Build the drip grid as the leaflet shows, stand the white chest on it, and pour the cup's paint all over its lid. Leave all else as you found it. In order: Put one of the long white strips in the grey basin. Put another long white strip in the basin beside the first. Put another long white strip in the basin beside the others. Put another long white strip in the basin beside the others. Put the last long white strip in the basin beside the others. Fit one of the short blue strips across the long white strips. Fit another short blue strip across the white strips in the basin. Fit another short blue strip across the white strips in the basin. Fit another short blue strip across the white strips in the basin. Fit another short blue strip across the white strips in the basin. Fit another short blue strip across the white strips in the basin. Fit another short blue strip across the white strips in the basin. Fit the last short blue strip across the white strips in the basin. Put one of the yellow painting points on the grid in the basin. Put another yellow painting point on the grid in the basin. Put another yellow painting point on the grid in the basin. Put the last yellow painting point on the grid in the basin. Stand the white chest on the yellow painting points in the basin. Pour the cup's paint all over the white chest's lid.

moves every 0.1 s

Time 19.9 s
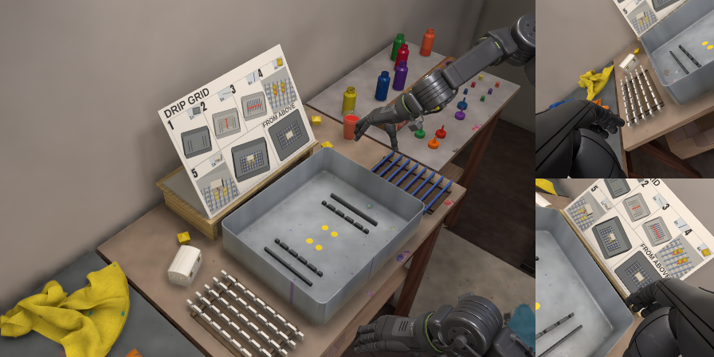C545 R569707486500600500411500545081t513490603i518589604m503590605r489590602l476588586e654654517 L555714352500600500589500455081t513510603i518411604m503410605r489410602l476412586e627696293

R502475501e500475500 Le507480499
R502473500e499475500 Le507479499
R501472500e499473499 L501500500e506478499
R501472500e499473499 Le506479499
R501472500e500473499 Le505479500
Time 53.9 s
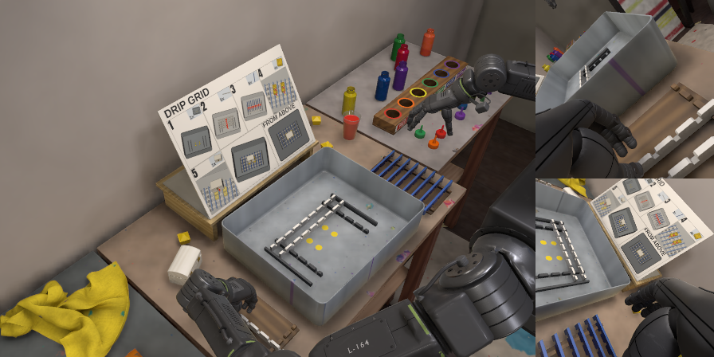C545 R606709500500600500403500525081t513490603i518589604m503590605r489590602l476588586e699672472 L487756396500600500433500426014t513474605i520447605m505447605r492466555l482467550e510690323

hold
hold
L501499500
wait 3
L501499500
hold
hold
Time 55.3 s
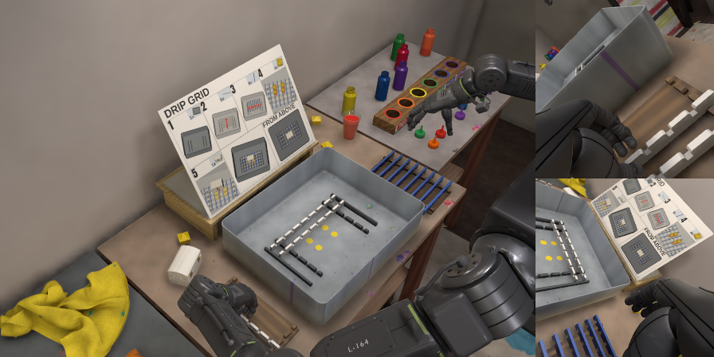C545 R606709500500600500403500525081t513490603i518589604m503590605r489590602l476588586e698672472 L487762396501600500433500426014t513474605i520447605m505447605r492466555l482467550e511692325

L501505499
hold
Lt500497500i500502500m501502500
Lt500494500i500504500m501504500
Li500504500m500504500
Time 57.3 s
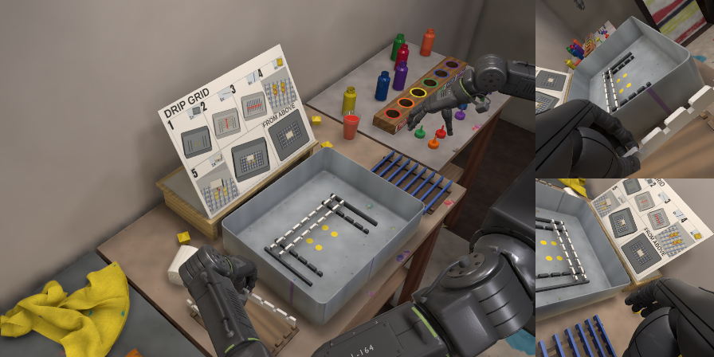C545 R606709500500600500403500525081t513490603i518589604m503590605r489590602l476588586e698672472 L489735398500600500446500416002t513467604i520453605m505453605r491466549l482467545e508681315

L527484533500478500500
L531494538500477499500
L533498541500476499500
L535500542500476499500
L535499543500476500500r500499499l500499500
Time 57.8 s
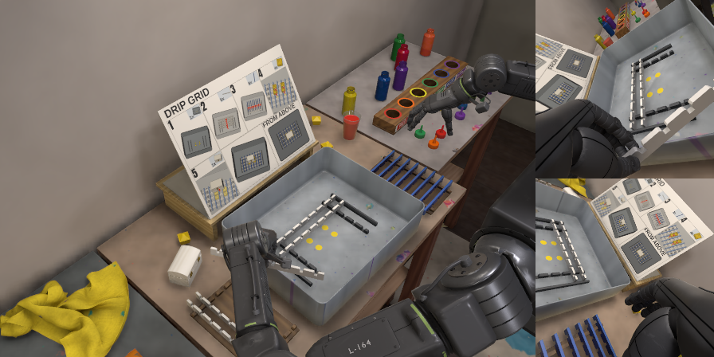C545 R606709500500600500403500525081t513490603i518589604m503590605r489590602l476588586e698672472 L502732414500600498477498403002t513467604i520453605m505453605r492465548l482466543e507683320

L535499544501477500500
L535499544501476500500
L535500543501476500500
L535500543500476500500
L534500541500476500500
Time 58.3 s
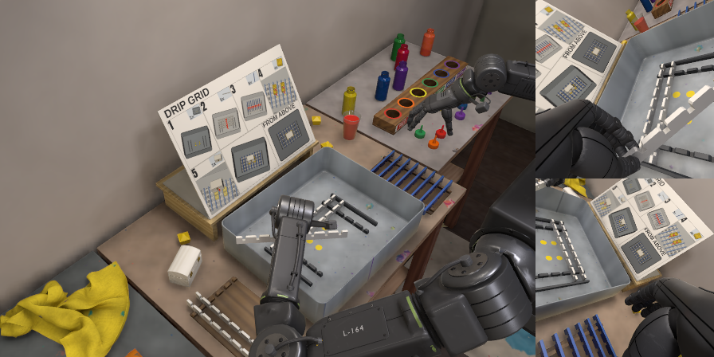C545 R606709500500600500403500525081t513490603i518589604m503590605r489590602l476588586e698672472 L517732433501600498511498401002t513467604i520453605m505453605r492464547l482465543e509692336

L532501540500476500500
L529507536500476500500e517519548
L527514533500476500500e515511546
L525527530500477500500e514505543
L523539529500477500500e520510541
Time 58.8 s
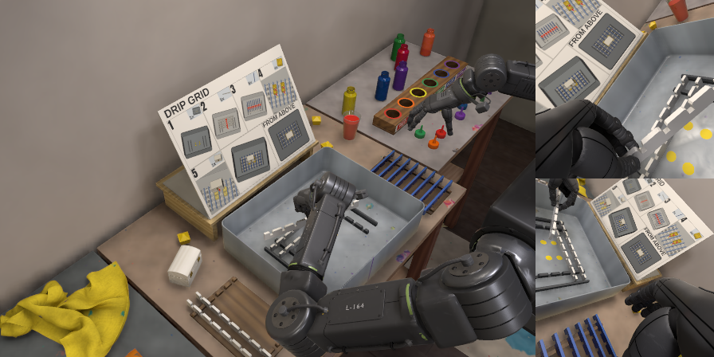C545 R606709500500600500403500525081t513490603i518589604m503590605r489590602l476588586e698672472 L530736449502600498545497411002t513467604i520453606m505453605r492464547l482465543e516700357

L520548525500478500500e527517535
L517551520500478500500e533522530
L513544514500482500500
L510534509500486501500
L505521504501492501500
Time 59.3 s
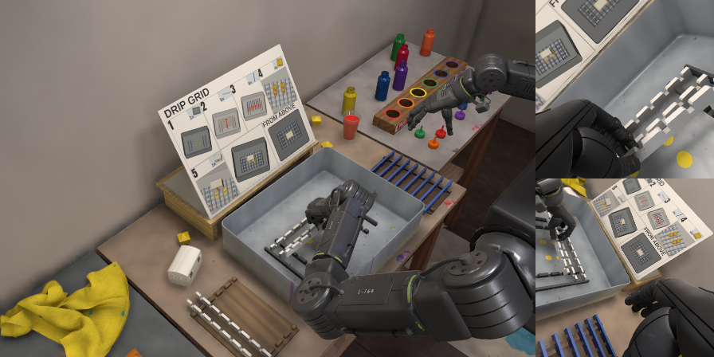C545 R606709500500600500403500525081t513490603i518589604m503590605r489590602l476588586e699672472 L537755458503600498569497428002t513467604i520453606m505453605r492464547l482465543e528707369

Lt500492498
hold
hold
hold
hold
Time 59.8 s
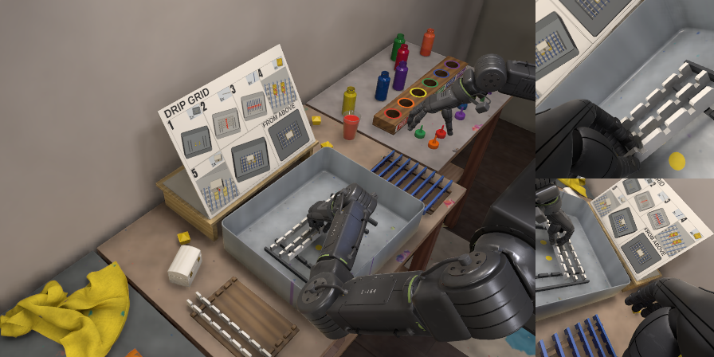C545 R606709500500600500403500525081t513490603i518589604m503590605r489590602l476588586e698672472 L537758459502600499571498430002t512468605i520453605m505453605r492464547l482465543e530708370

hold
hold
L499499498
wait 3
L501501499501499501500
L501503499502499502500
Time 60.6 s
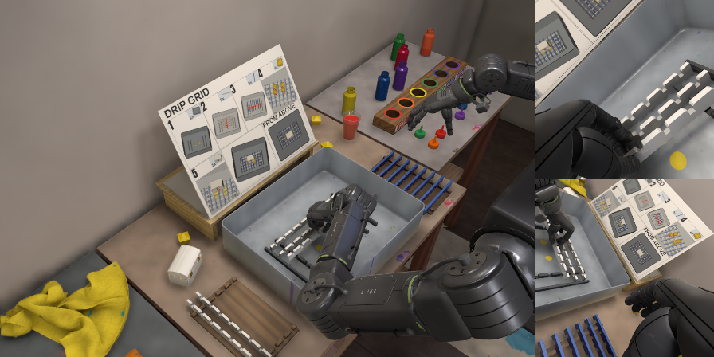C545 R606709500500600500403500525081t513490603i518589604m503590605r489590602l476588586e698672472 L537758458502600499571498430002t512468605i520453605m505453605r492464547l482465543e530708369

L502505499504499503500
L502505498504499503500
L501507498
L501508498
L500509499
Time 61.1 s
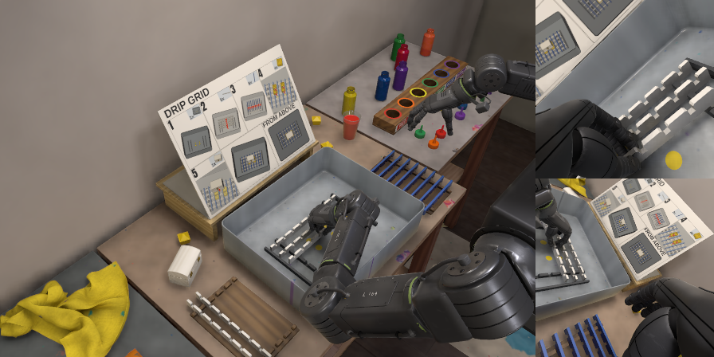C545 R606709500500600500403500525081t513490603i518589604m503590605r489590602l476588586e698672472 L537761458499600503572503431002t512468605i520453605m505453605r492464547l482465543e531710368

L500509499
hold
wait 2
Lt501494498i499503499m500503498
L500499499t500498499i500501499m500501499
Lt500501500i500499500m500499500
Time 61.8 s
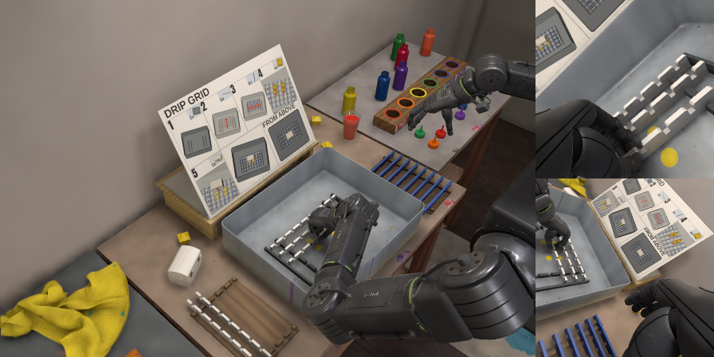C545 R606709500500600500403500525081t513490603i518589604m503590605r489590602l476588586e698672472 L537763459499600503572503431003t513468605i520453605m506453605r492464547l482465543e532710368

L500498499t500501500m500499500
Lt500502500i500498500m500498500
L500496499t500502500i500497500m500497500
L500489498t500505500i500495500m500495500r500501501l500501501
L499479497500501501500i500496500m500497500r500502503l500500502
L496469494500504501500i500498500r500501505l500501503e484490495
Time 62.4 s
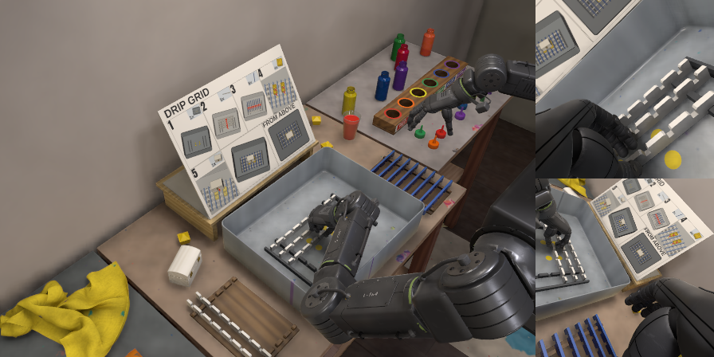C545 R606709500500600500403500525081t513490603i518589604m503590605r489590602l476588586e698672472 L537760458498600503572504431013t512473605i520448605m506448605r492465548l481465544e531710368

L492462489500509500500r500501504l501502503e476485488
L486454481500515500500l501502504e467479478
L481449474500520500500r500500502e462473469
L475452467499522500500r500500502l500500502
L471459463499523500500l500500502
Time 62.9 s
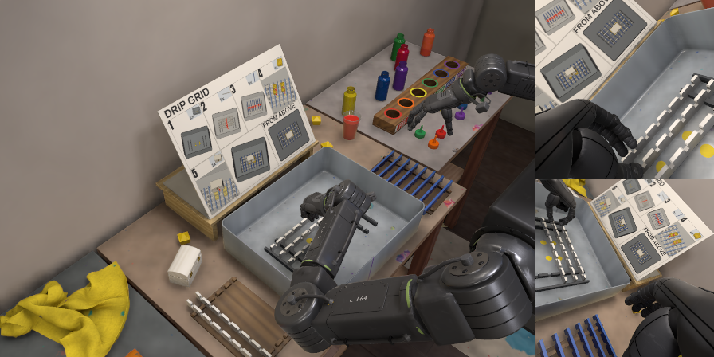C545 R606709500500600500403500525081t513490603i518589604m503590605r489590602l476588586e698672472 L531741451498600504556504417015t512474605i520447605m506447605r492466553l482467548e517701358

L469473460499523500500r500500502
L468484459499524500500
L466493455499524500500r500500502
L463497452499524499500r500500501
L460498450500524499500
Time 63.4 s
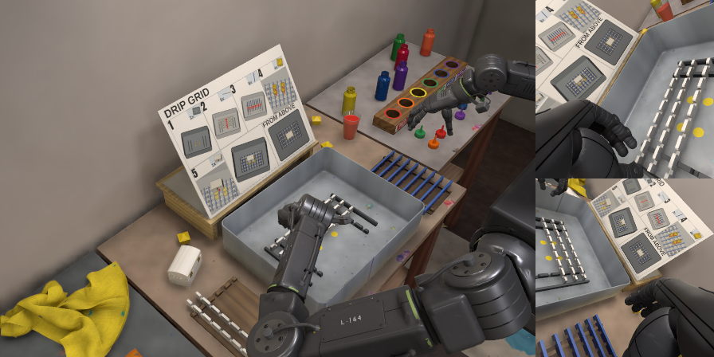C545 R606709500500600500403500525081t513490603i518589604m503590605r489590602l476588586e699672472 L517734433499600502524502403015t512474605i520447605m506447605r492466555l482467550e507688336

L459499449500524499500
L459499449500524500500
L460500449499524500500
L460499449499524500500
L461500451499524500500
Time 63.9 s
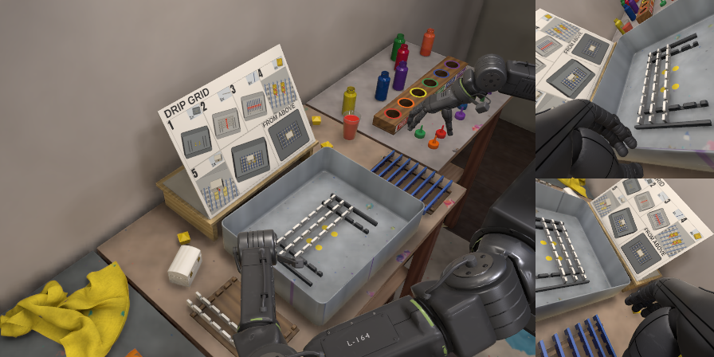C545 R606709500500600500403500525081t513490603i518589604m503590605r489590602l476588586e698672472 L501734414500600502492502400015t512474605i520447605m506447605r492466555l482467550e506676316

L465502456499524500500
L471508462500524500500
L476519467500524500500
L479533470500524500500
L483542476499524501500e499517518
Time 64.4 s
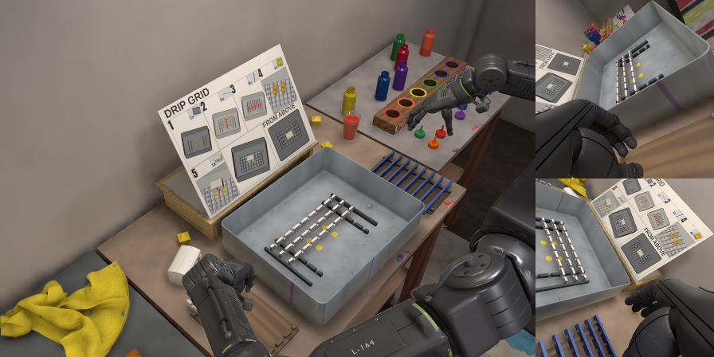C545 R606709500500600500403500525081t513490603i518589604m503590605r489590602l476588586e698672472 L486740395501600501455501411015t512474605i520447605m506447605r492466555l482467550e507676313

L488546483499522501500
L493539489499519501500
L496530493499514501500
L498518495500509501500
hold
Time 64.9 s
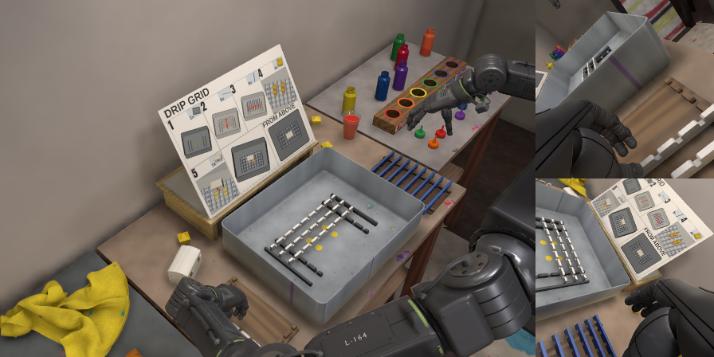C545 R606709500500600500403500525081t513490603i518589604m503590605r489590602l476588586e699672472 L482755391500600500434500425015t512474605i520447605m506447605r492466555l482467550e507683322

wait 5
L501499500
hold
L501499500
hold
hold
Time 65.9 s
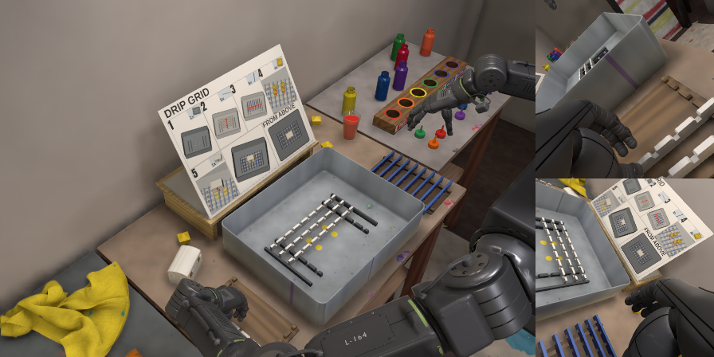C545 R606709500500600500403500525081t513490603i518589604m503590605r489590602l476588586e698672472 L482756390500600500433500426015t512474605i520447605m506447605r492466555l482467550e507683322

L501507500
L502514500
L502519499
L501517499
L501512499
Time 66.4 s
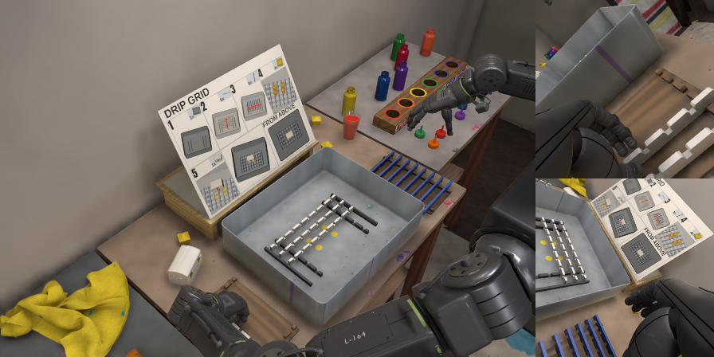C545 R606709500500600500403500525081t513490603i518589604m503590605r489590602l476588586e698672472 L483762391500600500433500426015t512474605i520447605m506447605r492466555l482467550e508686324

hold
L500501499
Lt500496500i500503500m500502500
Lt500494500i500505500m500505500
Lt500494500i500505500
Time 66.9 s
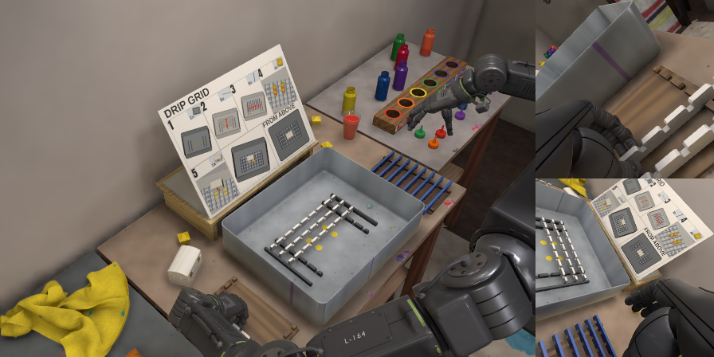C545 R606709500500600500403500525081t513490603i518589604m503590605r489590602l476588586e699672472 L483763390500600500433500426008t512471605i520450605m506450605r492466555l482467550e508687325

Lt500494500i500505500m500505500
Lt500494500i500506500m500505500
Lt500498499i500501500m500501500
Lt501494497i499503498m499502498r500500499
Lt501489495i498504497m499504497r500500497l500500498
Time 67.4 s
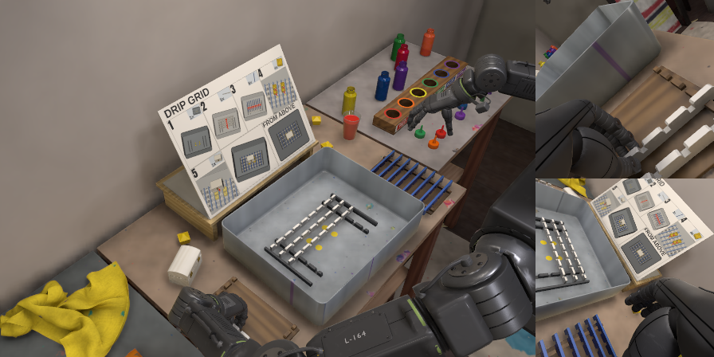C545 R606709500500600500403500525081t513490603i518589604m503590605r489590602l476588586e699672472 L483763391500600500433500426003t513468605i520453606m505452605r492466555l482467550e508687325

L501498499t501490496l501500498
L501490499i499505498
L501480499r500500498l501499498
L500467499500498500500r500500498
L501457500500496500500r500500498l500500498
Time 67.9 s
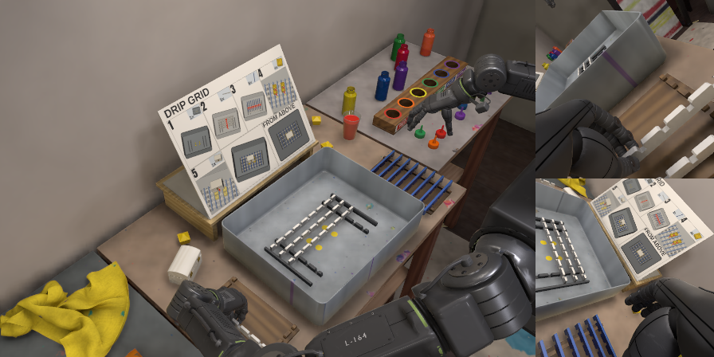C545 R606709500500600500403500525081t513490603i518589604m503590605r489590602l476588586e698672472 L482756390500600500433500425002t512467604i520453605m505453605r492466551l483466547e507684322

L501446500500492500500e495472479
L503439501500489499500r500500498l500500498
L509443508500486499500
L517454516500484499500
L526471526499481499500r500499498l500499498
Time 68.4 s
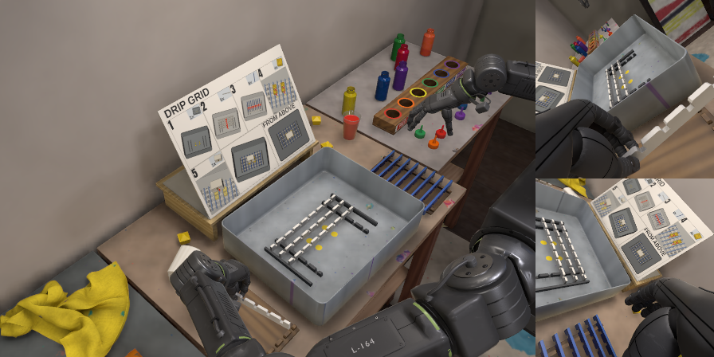C545 R606709500500600500403500525081t513490603i518589604m503590605r489590602l476588586e698672472 L486734394500600500448500414002t512467604i520453605m505453605r492466549l482466545e506673313

L532485533500479499500
L538495539500477499500
L541498542501476500500
L543499543501476500500r499499499l500499499
L544499544501476500500
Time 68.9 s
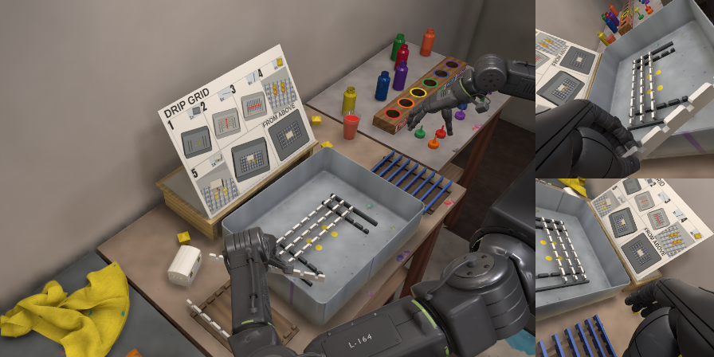C545 R606709500500600500403500525081t513490603i518589604m503590605r489590602l476588586e698672472 L502732411500600499480499402002t512467604i520453605m505453605r492465547l482465543e505674316

L544500544501476499500e495515532
L543499544501476499500
L542499544501476499500
L542499543500476500500
L541500542500476500500
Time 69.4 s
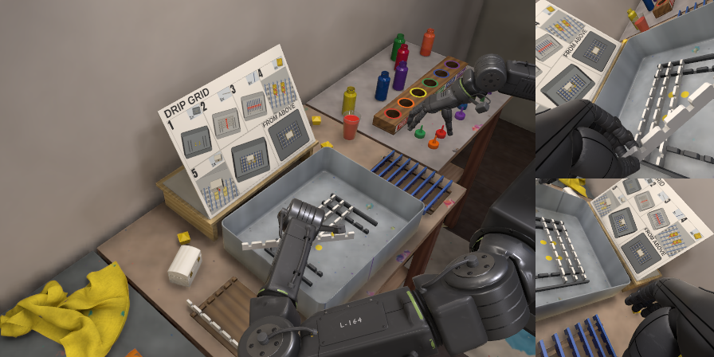C545 R606709500500600500403500525081t513490603i518589604m503590605r489590602l476588586e698672472 L521732430501600499514499401002t512467604i520453605m505453605r491465547l482465542e505682332

L540501541500476500500
L536506537501476500500
L533513534501476500500e520526551
L530528529500476500500e521521548
L527540527500476500500e525522545
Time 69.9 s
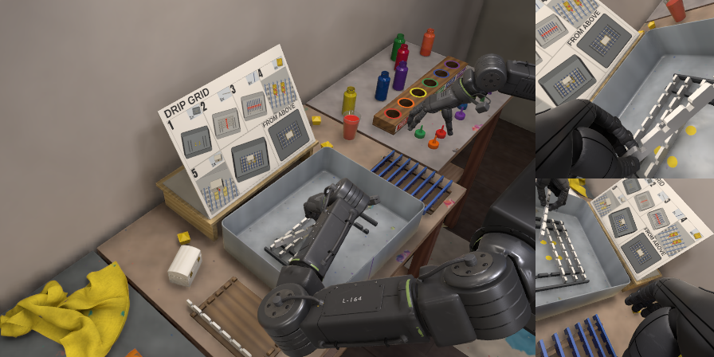C545 R606709500500600500403500525081t513490603i518589604m503590605r489590602l476588586e698672472 L536738445502600499548498412002t512467604i520453605m505453605r491465547l482465542e512694354

L523549522500477501500e529525538
L519551518500478501500
L514545513500482500500
L510535508501486500500
L505521504501492500500
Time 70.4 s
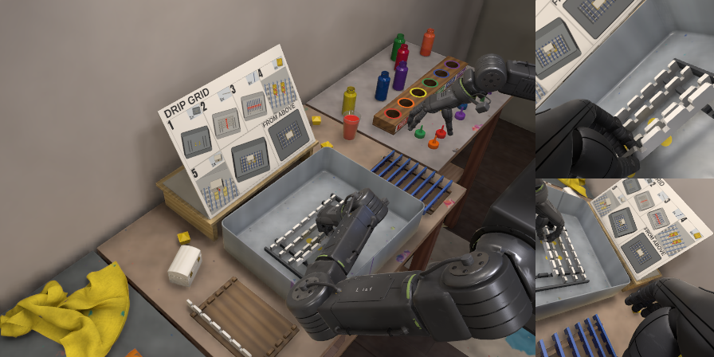C545 R606709500500600500403500525081t513490603i518589604m503590605r489590602l476588586e699672472 L543757453502600500571498429002t512467604i520453605m505453605r491465547l482465542e524705367

hold
Lt500492498r500499500
hold
hold
hold
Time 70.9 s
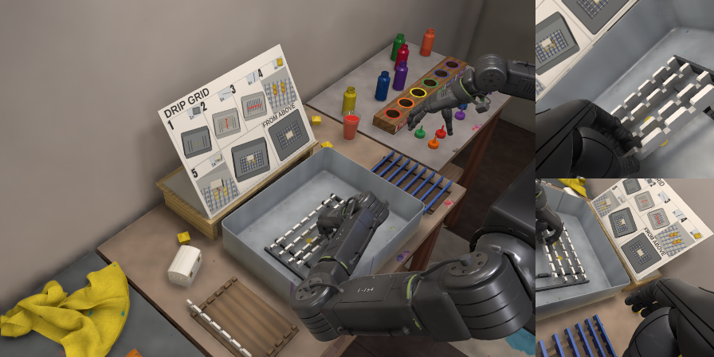C545 R606709500500600500403500525081t513490603i518589604m503590605r489590602l476588586e698672472 L543758453502600500572499430002t512468605i520453605m505453605r491464547l482465542e526706368

hold
L500499498
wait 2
L500502498499499501500
L500504499498498502500
L501506499497497502500e503498509
L501506500e501496510
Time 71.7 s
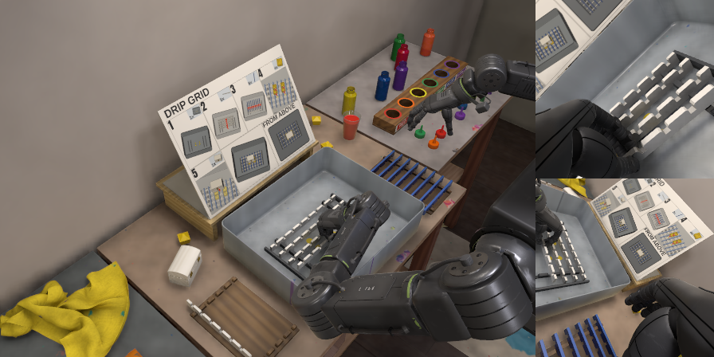C545 R606709500500600500403500525081t513490603i518589604m503590605r489590602l476588586e698672472 L543760453500600498573498432002t512468605i520453605m505453605r491464547l482465542e527706369

L500507499498498501500
L500508499
L500508499
L500508499
hold
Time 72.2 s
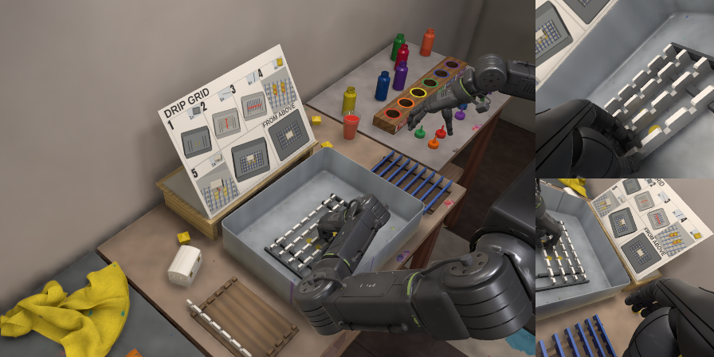C545 R606709500500600500403500525081t513490603i518589604m503590605r489590602l476588586e698672472 L543763453499600496574498433002t512468605i520453605m505453605r491464547l482465542e528706371

L500503498
hold
Lt502491497i499504499
hold
Lt501493498i499503499m500503499
L500500499t500498499i500501499m500501499
L500499499t500501500i500499500m500499500
Lt500502500m500499500
L500498499t500502500i500498500m500498500
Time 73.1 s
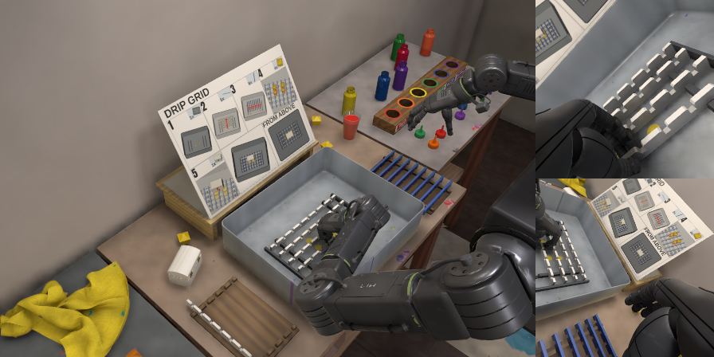C545 R606709500500600500403500525081t513490603i518589604m503590605r489590602l476588586e698672472 L543763453499600496574498433005t512469605i520452605m505451605r491464547l482465542e528706371

Lt500502500i500497500m500497500
L500496499t500504500i500496500m500496500
L500489499t500504500i500497500m500497500r500500501l500501501e494493502
L500481498501501500500e483478507
L497472495500504500500l500500502e475470505
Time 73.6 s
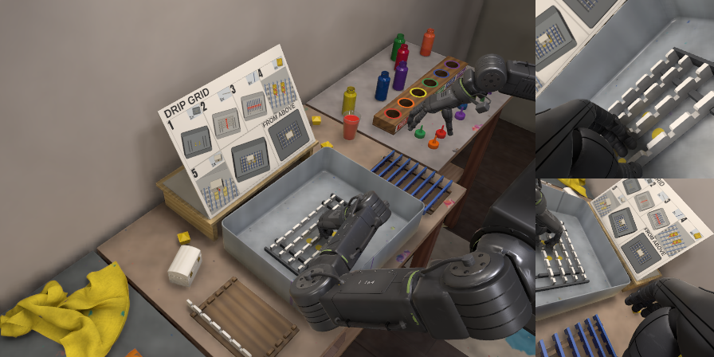C545 R606709500500600500403500525081t513490603i518589604m503590605r489590602l476588586e698672472 L543760453499600497574498433013t512474605i520448605m505448605r491464548l482465543e526704371

L493466491500507500500r500503503l500501503e471467498
L486458485500513499500r500501503l501502503e466464486
L481452479500518499500r500503504l501501504e463462474
L474451471500521499500r500500505l500500503e462461462
L470455466500521499500e466464452
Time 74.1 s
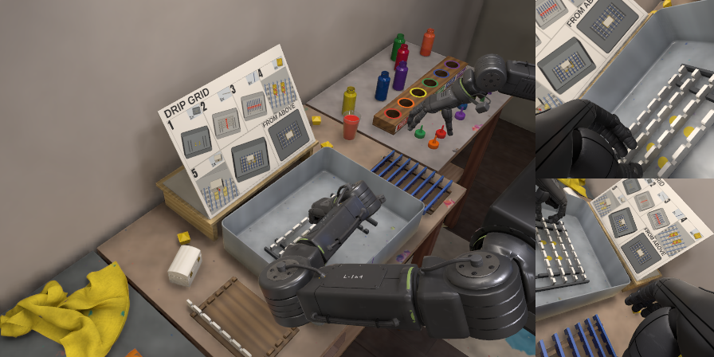C545 R606709500500600500403500525081t513490603i518589604m503590605r489590602l476588586e699672472 L536741445499600497557498418014t512474605i520448605m505447605r492466553l482467548e511689365

L468467465500521499500e472468448
L469479465500522499500l501500501e479472447
L465490462500523500500r500500501e485474444
R501499499 L461496457500523500500e490475440
L457499453500522499500e494473439
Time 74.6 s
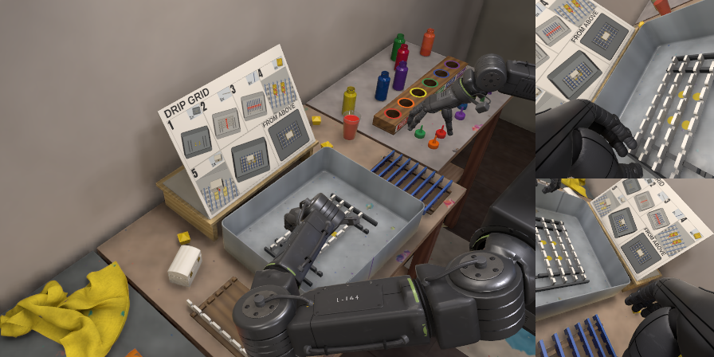C545 R606709500500600499403500525081t513490603i518589604m503590605r489590602l476588586e699672472 L521734430498600497527498404014t512474605i520448605m505447605r492466555l482467549e502676341

L456500451500522499500l500501501e498471442
L455499451500522499500e502472448
L455499452501523499500
L455499453501523499500
L455499453501523500500
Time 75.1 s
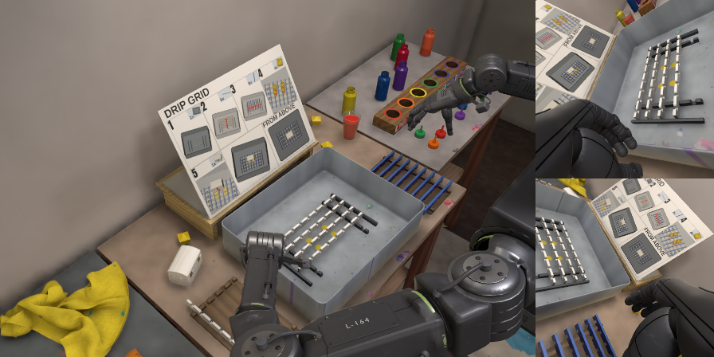C545 R606709500500600500403500525081t513490603i518589604m503590605r489590602l476588586e699672472 L503734411499600498498498400014t512474605i520448605m505447605r492466556l482467550e503665319

L456499453500522500500
L458501455500523500500
L464505460500523499500
L469511466501523499500
L475523472501523499500
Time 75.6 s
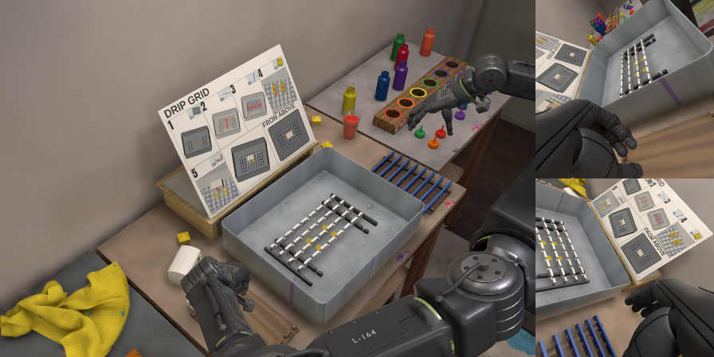C545 R606709500500600500403500525081t513490603i518589604m503590605r489590602l476588586e698672472 L484737392500600499462499407014t512474605i520448605m505447605r492466556l482467550e505665311

L479534477501523500500
L485542482501522500500
L489543487500521500500
L493536491500517500500e497519527
L496527494500513501500
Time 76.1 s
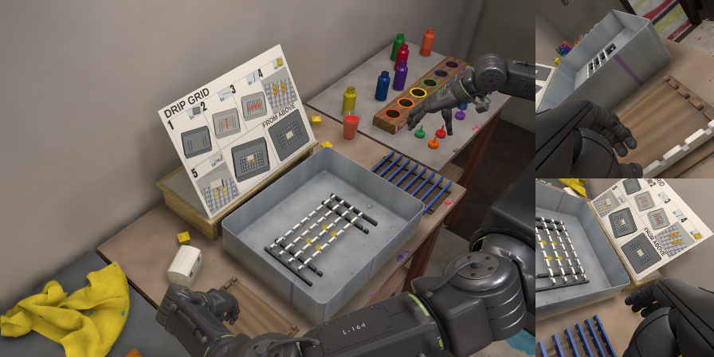C545 R606709500500600500403500525081t513490603i518589604m503590605r489590602l476588586e699672472 L478753386501600500436501423014t512474605i520448605m505447605r492466556l482467550e504674320

L498515496500508501500
L500507498
hold
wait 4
L501499500
hold
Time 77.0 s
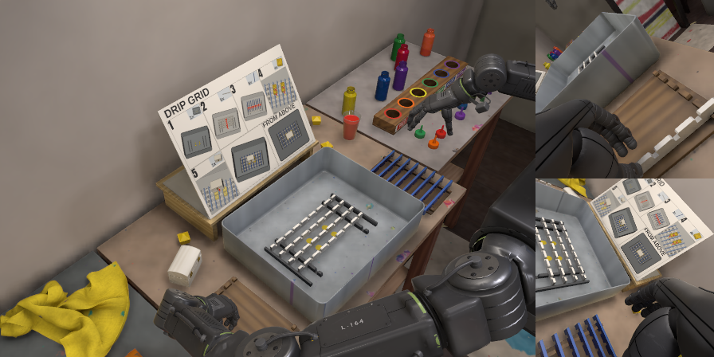C545 R606709500500600500403500525081t513490603i518589604m503590605r489590602l476588586e699672472 L478756385500600500433500426014t512474605i520448605m505447605r492466556l482467550e504676324

hold
L501507500
L501514499
L502519499
L501518499
L501511500
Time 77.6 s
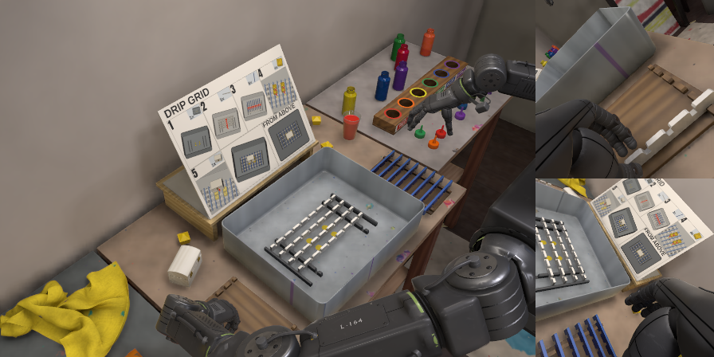C545 R606709500500600500403500525081t513490603i518589604m503590605r489590602l476588586e699672472 L478762385500600500433500426014t512474605i520448605m505447605r492466556l482467550e504679326

L501505499
hold
Lt501496500i500502501m500502501
Lt501494500i500504501m500504501
Li500505500m500504500
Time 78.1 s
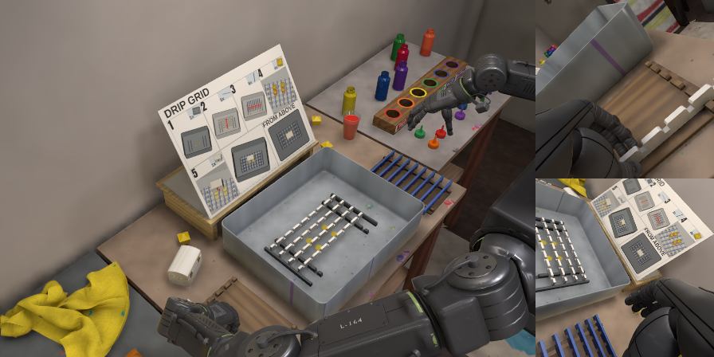C545 R606709500500600500403500525081t513490603i518589604m503590605r489590602l476588586e699672472 L478763385500600500433500426012t512473605i520449606m505448605r492466556l482467550e504680327

Lt500494500i500507500m500506500
Lt500495500i500507500m500506500
Lt500499500i500502499m500503500
Lt500494498i499504498m500502498
Lt501489496i498505497m500503497r500500497l500500498
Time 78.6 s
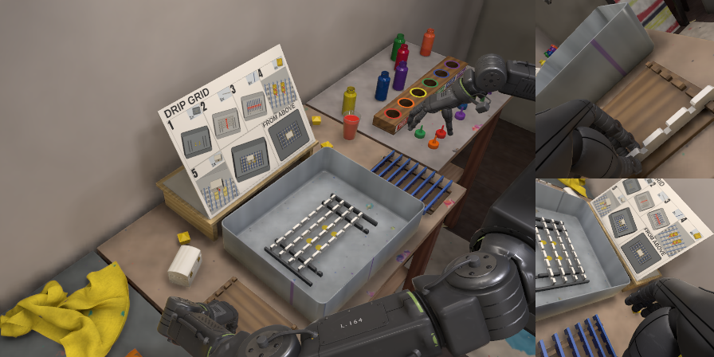C545 R606709500500600500403500525081t513490603i518589604m503590605r489590602l476588586e699672472 L478763385500600500433500426004t513469605i520453606m505453606r492466556l482467550e504680327

L500499499l501500498
L500490499t501489496i499507498m499505498
L501480500r500500498l501499498
L501466500500498500500r500500498
L501457499500496500500r500500498l500500498
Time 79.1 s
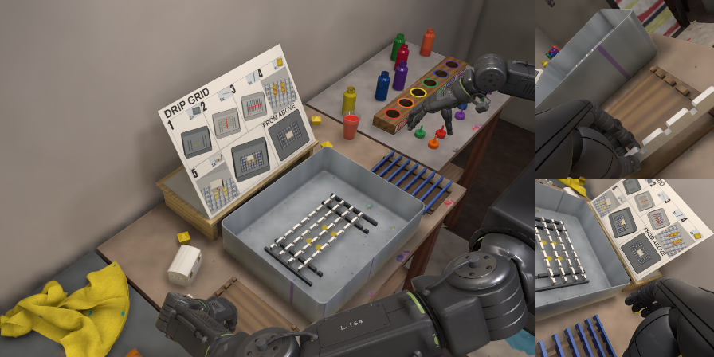C545 R606709500500600500403500525081t513490603i518589604m503590605r489590602l476588586e699672472 L478758385500600500433500426002t513467605i521454606m505453606r492466552l483467547e504677324

L501445499500492500500e498470476
L503439501500489500500r500500498l500500498
L511443508500486500500
L520454516500484499500
L531471526500481499500r500499498l500499498
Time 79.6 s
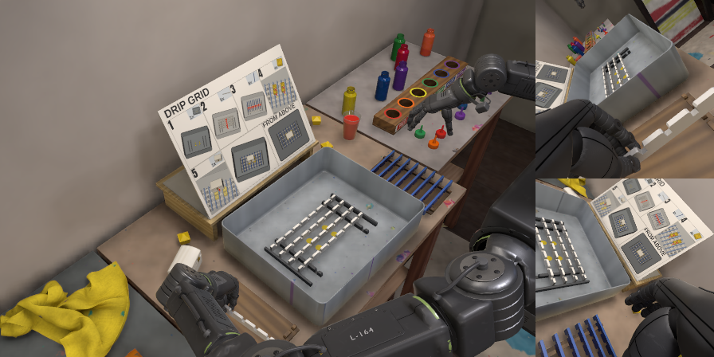C545 R606709500500600500403500525081t513490603i518589604m503590605r489590602l476588586e699672472 L481735388499600500446499416002t512468605i521454606m505453606r492466550l482467545e505665313

L539486534500478499500
L545496540500477499500
L549499543500476499500
L551499544500476500500i498507497r500499499l500499499e492497519
L552499544501476500500e491501526
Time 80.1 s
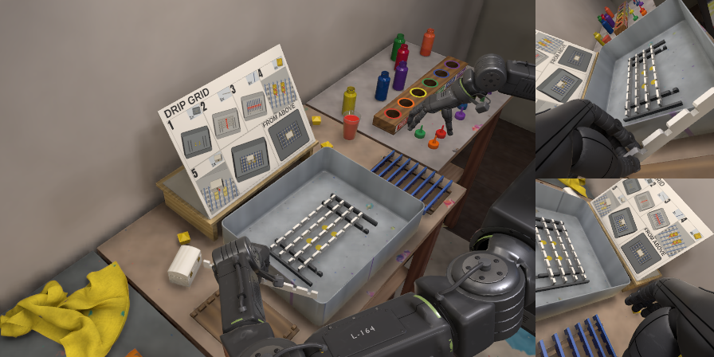C545 R606709500500600500403500525081t513490603i518589604m503590605r489590602l476588586e698672472 L499732404500600498477498403002t512468605i521454606m505453606r492465548l482466543e504663314

L552499545501476500500e490506533
L552499544501476499500
L551499545501476499500
L549499545501475500500
L548499544501475500500t503489497i498506498
